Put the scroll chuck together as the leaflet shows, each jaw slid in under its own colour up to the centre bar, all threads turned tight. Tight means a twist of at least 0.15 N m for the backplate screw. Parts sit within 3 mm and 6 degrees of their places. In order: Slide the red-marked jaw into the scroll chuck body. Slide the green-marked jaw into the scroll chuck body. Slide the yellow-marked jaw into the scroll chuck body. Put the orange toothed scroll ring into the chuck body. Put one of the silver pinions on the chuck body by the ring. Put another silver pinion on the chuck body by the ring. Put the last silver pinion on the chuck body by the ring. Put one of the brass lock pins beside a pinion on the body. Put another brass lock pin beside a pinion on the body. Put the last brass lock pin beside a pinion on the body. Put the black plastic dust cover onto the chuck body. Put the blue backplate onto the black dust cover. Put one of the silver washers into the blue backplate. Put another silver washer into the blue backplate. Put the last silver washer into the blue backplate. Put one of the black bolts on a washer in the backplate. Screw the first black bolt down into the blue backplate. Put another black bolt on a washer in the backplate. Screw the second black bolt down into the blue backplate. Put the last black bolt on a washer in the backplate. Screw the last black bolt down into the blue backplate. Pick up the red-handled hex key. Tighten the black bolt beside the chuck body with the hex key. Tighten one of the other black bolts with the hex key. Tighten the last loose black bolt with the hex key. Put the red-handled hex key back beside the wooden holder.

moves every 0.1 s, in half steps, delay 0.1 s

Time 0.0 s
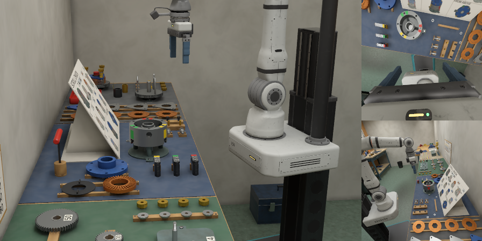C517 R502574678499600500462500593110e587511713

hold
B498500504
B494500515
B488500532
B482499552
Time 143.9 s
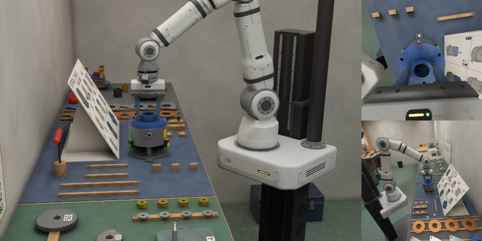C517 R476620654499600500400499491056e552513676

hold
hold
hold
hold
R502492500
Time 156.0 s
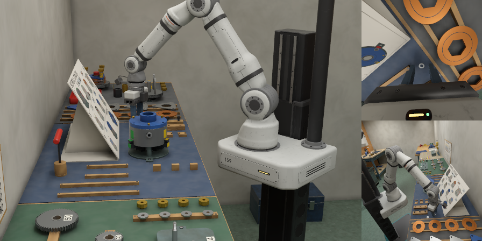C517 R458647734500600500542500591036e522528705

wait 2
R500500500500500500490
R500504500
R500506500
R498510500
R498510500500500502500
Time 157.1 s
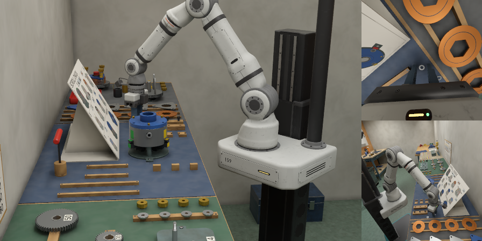C517 R458649734500600500542501591026e521529706

R500500500
hold
hold
hold
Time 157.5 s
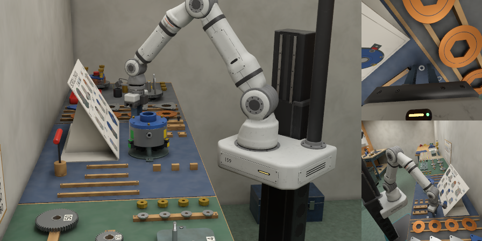C517 R458650734500600500542500591026e521529706

hold
hold
R500500500500500500474
hold
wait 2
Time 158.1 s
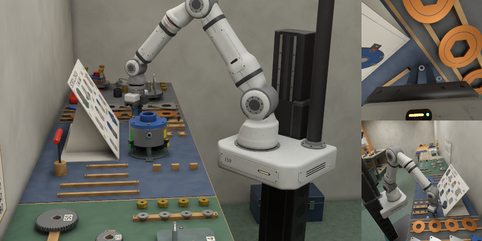C517 R458650734500600500542500591015e521529706

hold
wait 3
R498488498
R499474492
R502456470
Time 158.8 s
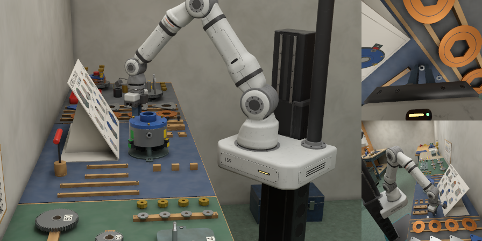C517 R458648734500600500542500591015e521529705

R505442444
R506430418
R508422402
R509424394
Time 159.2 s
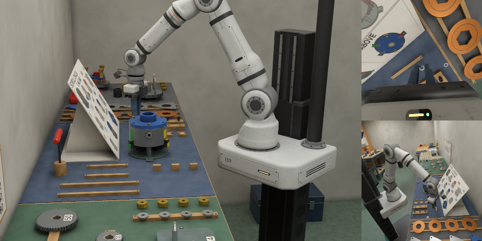C517 R459636722499600500542500591015e528523698

R508426390500502500500
R508432386
R508434384
R509438382
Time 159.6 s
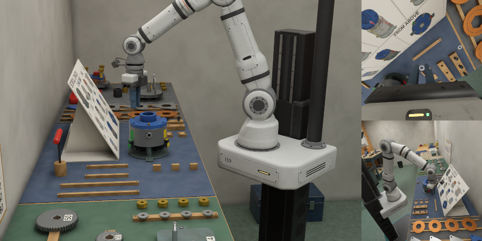C517 R461622699499600501543500590015e539517688

R507442380
R509450378
R509456376
R509468378
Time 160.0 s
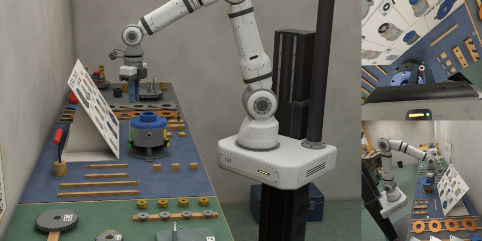C517 R462610675499600501543500590015e546514681

R507484382
R507508398
R504528418
R505546442498502500500
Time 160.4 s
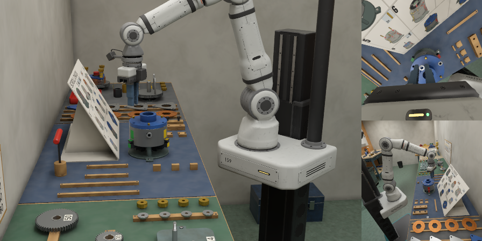C517 R464609653499600501543500590015e547514675

R503554462
R502546480
R499530490
R500514498500500500500
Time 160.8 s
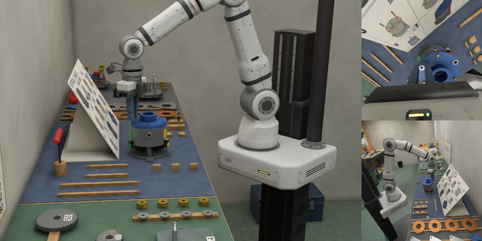C517 R464618646499600500544500590015e542516672

R500504500
hold
hold
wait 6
R502504500
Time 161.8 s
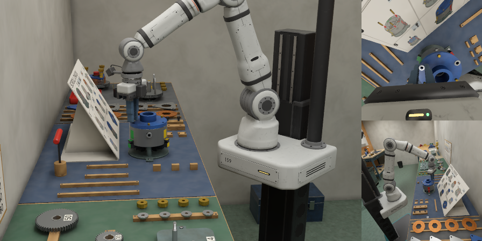C517 R464619646499600500544500590015e542516671

R504506500
R504508499498500500500
R502506498
R500508500
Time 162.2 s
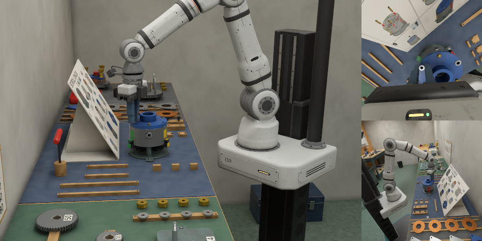C517 R465620646500600499544501590015e542516671

hold
R500500500
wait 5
R500500500500500500510
R500500502500500500507
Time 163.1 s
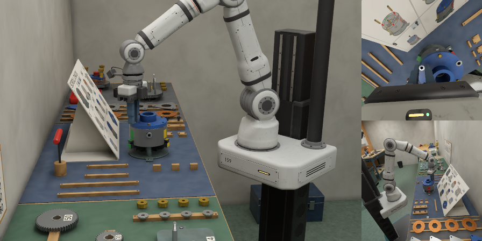C517 R465621645500600499544501590015e541516671

hold
hold
hold
R500492500
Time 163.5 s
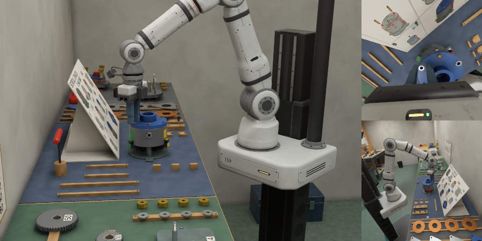C517 R465621646500600499544501590022e541516671

R500480500
R500464500
R501456504500502500500
R502460520500510500500
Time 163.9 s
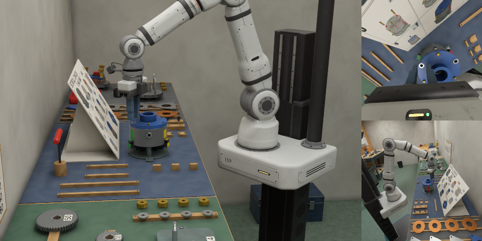C517 R465616646500600499544501590022e543516672

R503470543500518500514
R503476571500530500500
R506476595500540500500
R508480614500548500500
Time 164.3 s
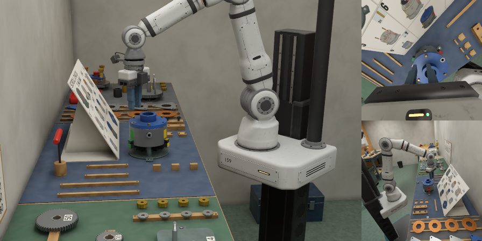C517 R465610656499600499557501582029e548514675

R509486624502552500500
R510496630502554498500
R510504632502556498500
R508510630502556498500
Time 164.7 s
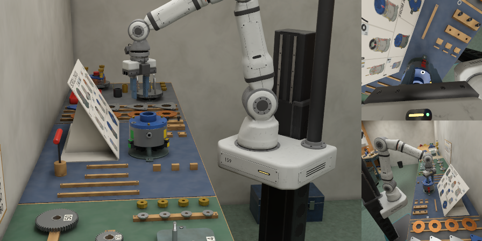C517 R468607681499600499583501556036e553513681

R508516630502554500500
R508526628502554500500
R510534628500554500500
R509544624500554498500
